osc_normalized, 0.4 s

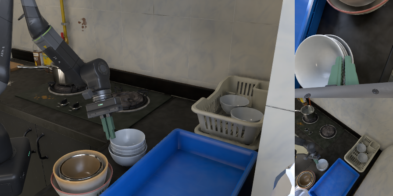R 475 -98 100, 13 -49 -86, -89 33 -32, 4. Camera 418 -976 618, 19 90 -40, 98 -21 -1

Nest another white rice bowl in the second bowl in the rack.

[0.188, 0.006, 0.407, -0.004, 0.003, 0.080, 1.00]
